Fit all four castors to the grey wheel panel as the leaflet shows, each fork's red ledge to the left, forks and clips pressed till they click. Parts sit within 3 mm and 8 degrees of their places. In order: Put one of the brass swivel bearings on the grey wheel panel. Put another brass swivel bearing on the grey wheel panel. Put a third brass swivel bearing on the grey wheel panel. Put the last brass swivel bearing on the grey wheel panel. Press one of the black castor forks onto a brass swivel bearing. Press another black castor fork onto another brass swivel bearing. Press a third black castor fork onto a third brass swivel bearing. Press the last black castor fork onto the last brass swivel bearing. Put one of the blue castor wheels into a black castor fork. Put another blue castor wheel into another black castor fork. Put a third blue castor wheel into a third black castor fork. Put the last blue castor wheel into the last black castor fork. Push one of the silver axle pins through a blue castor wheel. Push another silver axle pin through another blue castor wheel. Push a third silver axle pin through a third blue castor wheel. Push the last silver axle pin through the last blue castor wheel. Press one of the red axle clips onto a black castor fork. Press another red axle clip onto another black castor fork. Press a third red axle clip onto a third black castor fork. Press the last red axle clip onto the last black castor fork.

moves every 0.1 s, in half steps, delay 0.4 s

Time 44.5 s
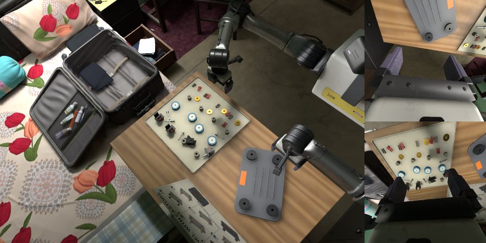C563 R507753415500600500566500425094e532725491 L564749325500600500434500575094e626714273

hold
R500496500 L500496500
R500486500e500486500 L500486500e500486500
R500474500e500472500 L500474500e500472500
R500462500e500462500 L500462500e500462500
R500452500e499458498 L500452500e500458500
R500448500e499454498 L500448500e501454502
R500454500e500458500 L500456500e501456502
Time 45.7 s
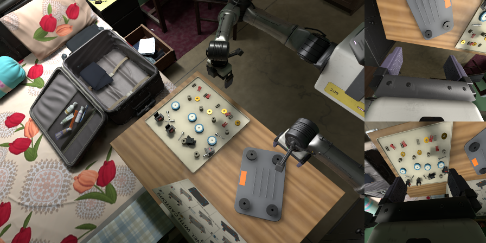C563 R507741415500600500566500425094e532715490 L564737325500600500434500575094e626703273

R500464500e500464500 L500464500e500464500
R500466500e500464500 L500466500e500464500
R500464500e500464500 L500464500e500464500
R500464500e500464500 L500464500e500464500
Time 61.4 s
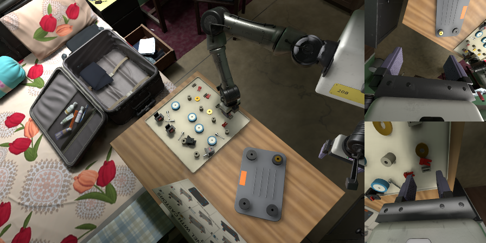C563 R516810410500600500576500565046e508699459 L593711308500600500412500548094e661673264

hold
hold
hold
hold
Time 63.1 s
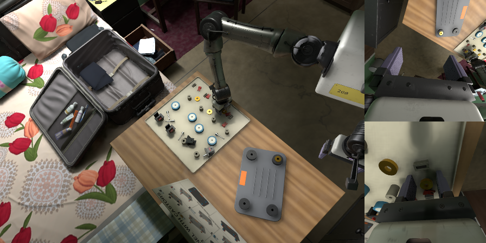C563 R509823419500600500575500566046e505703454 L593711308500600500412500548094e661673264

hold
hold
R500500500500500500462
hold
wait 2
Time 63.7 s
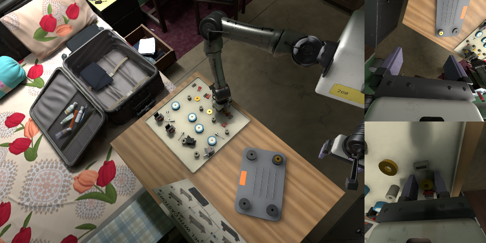C563 R509823419500600500575500566030e505703455 L593711308500600500412500548094e661673264

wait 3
R500486500
R501470497
R505450484
R512436462500502500500
R525438429500504500500
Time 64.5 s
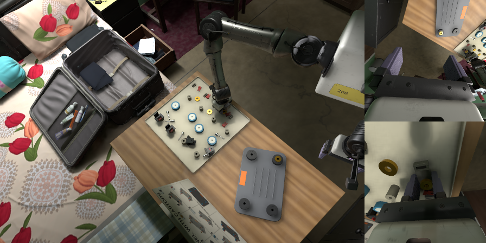C563 R509822419500600500575500566029e505703455 L593711308500600500412500548094e661673264

R533452402
R538470384500504500500
R539482379500504500500
R539492379500504500500
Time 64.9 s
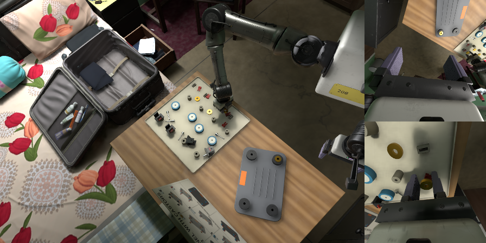C563 R512810411500600500576500565029e508698460 L593711309500600500412500548094e661673264

R540496381500504500500
R540500381500506500500
R540500381499506498500
R540500381499506498500e481542379
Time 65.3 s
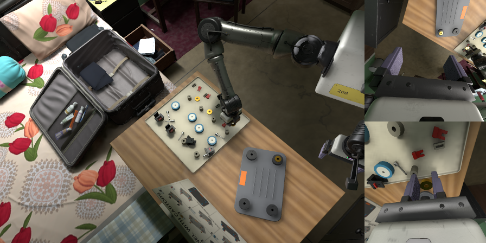C563 R519805388500600500578500563029e503704450 L593711308500600500412500548094e661673264

R540500381498504501500
R539500379498504501500
R540500381500506500500
R541500383500506500500
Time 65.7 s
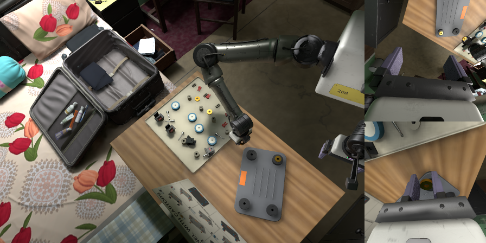C563 R528805363500600500580500560029e495716428 L593711308500600500412500548094e661673264

R540500381500504500500e522524384
R539500382498504501500e530520386
R539500382498506501500e538518389
R541504383e545518394
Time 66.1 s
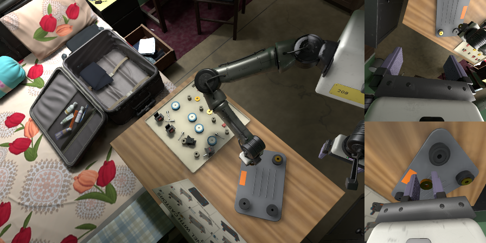C563 R537805337500600500583500556029e495724401 L593711308500600500412500548094e661673264

R539504383499504498500e551516398
R534506395
R528512414498502501500
R519518445
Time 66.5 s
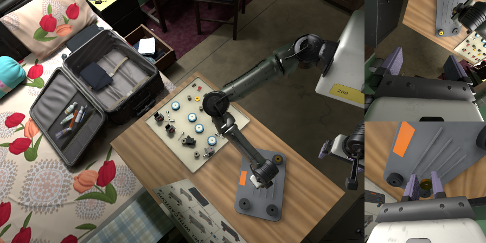C563 R546805311500600500585500553029e501729376 L593711308500600500412500548094e661673264

R511520472
R500512491
R497504499
hold
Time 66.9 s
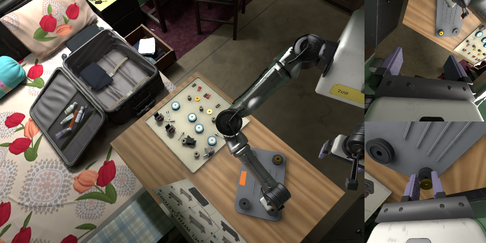C563 R553807290500600500586500551029e513732357 L593711308500600500412500548094e661673264

hold
R500500500
hold
hold
hold
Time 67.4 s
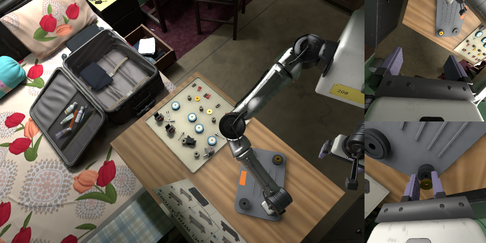C563 R554809288500600500586500551029e516734354 L593711308500600500412500548094e661673264

hold
R500510500500500500504
R501520502
R501524502
R498520501
R498514501
R500510500
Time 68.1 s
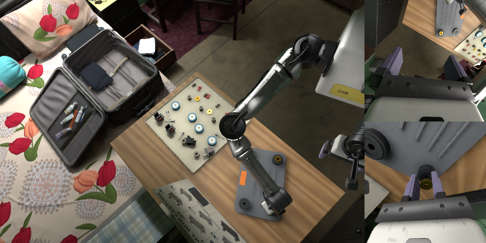C563 R554811288500600500586500551029e516735354 L593711308500600500412500548094e661673264

R501506497
R501504497
hold
R501504497
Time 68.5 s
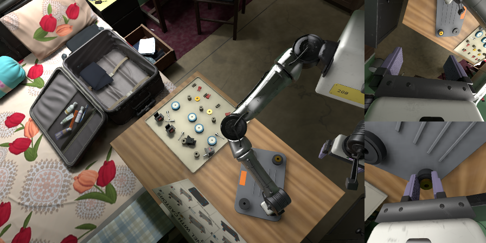C563 R554815288500600500586500551029e517737354 L593711308500600500412500548094e661673264

hold
R502504499
hold
R500504500
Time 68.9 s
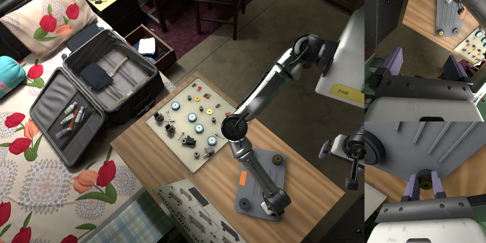C563 R554816287500600500586500551029e518737354 L593711308500600500412500548094e661673264

hold
hold
R500500500
hold
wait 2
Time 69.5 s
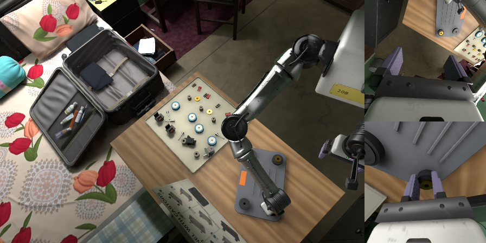C563 R554816287500600500586500551029e518738354 L593711308500600500412500548094e661673264

R500500500500500500512
hold
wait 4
R500496500
R499486503
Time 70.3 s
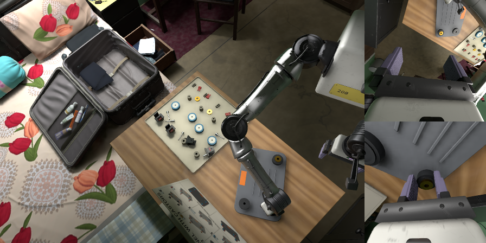C563 R554816287500600500586500551041e518738354 L593711308500600500412500548094e661673264

R492476515502500499505
R479472542
R465472572500498500500
R452480596500496500500
R448488609
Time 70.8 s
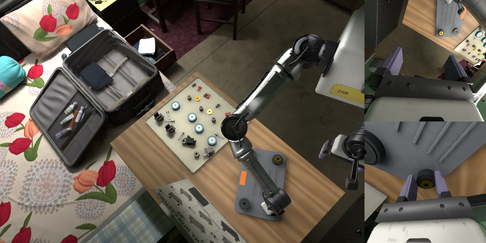C563 R554815288500600500586500551041e517737354 L593711308500600500412500548094e661673264

R448494614500496500500e449472602
R448496614500496500500
R445498613502496499500
R445500613502494499500
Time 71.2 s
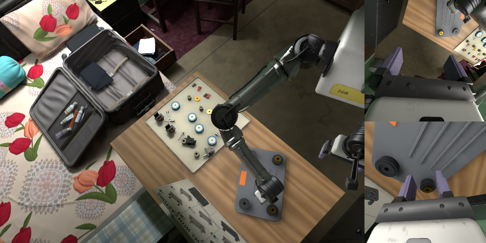C563 R545809305500600500585500553046e504732373 L593711308500600500412500548094e661673264

R445500613500494500500
R446502615500494500500
R445502613
R447500612503496501500
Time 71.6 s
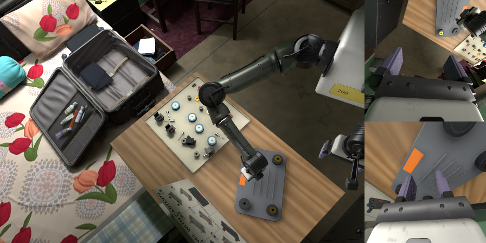C563 R533808329500600500583500555046e496726397 L593711308500600500412500548094e661673264

R447500612503494501500
R445500613500494500500
R446500615500494500500
R446500615500496500500
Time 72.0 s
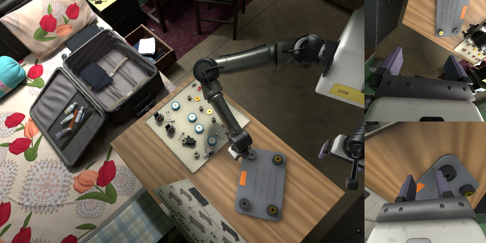C563 R523808351500600500581500558046e494720416 L593711308500600500412500548094e661673264

R447502612500496500500
R446504610500496500500
R446506610500496500500
R449512607500496500500e527470549
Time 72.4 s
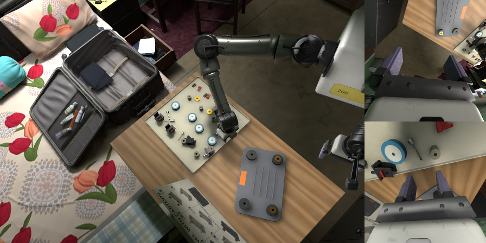C563 R511808376500600500578500562046e498711438 L593711308500600500412500548094e661673264

R454520595e520482535
R466524574e509496518
R479524542501498502500
R489520519
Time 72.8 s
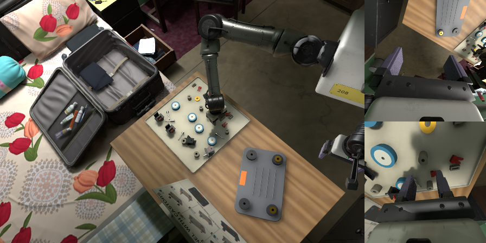C563 R498809403500600500576500565046e506699456 L593711308500600500412500548094e661673264

hold
R499502503
hold
hold
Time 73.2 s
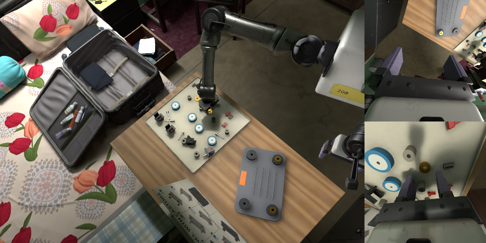C563 R491814416500600500575500566046e507699458 L593711308500600500412500548094e661673264

hold
R500504500
R500510500
R502518499
R502524499499500498500
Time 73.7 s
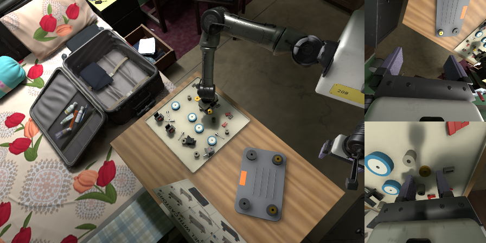C563 R491815417499600500575500566046e507699458 L593711308500600500412500548094e661673264

R500528500
R498526501
R499520498
R500512500
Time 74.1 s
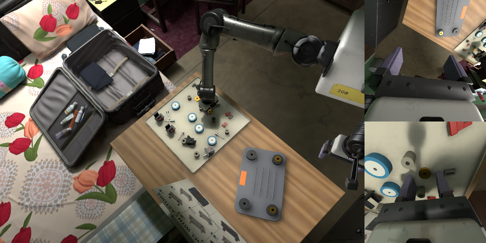C563 R491818417500600500575500566046e505701455 L593711308500600500412500548094e661673264

R500506500
hold
hold
R500500500500500500460
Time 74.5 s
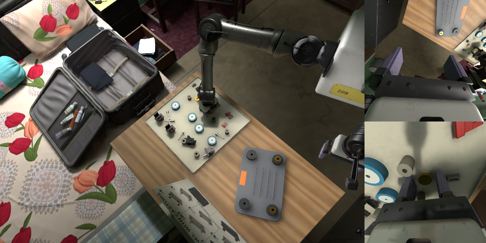C563 R491823417500600500575500566046e504704453 L593711308500600500412500548094e661673264

R500500500500500500460
R500500500500500500460
hold
R500500500500500500461
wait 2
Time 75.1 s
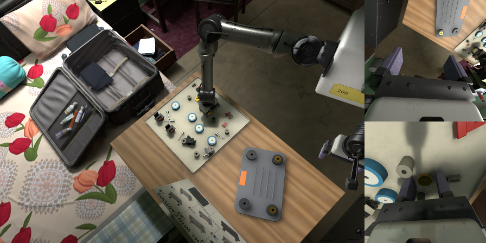C563 R491823417500600500575500566043e503704452 L593711308500600500412500548094e661673264

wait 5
R500486500
R502470499
R509448487
R522434469
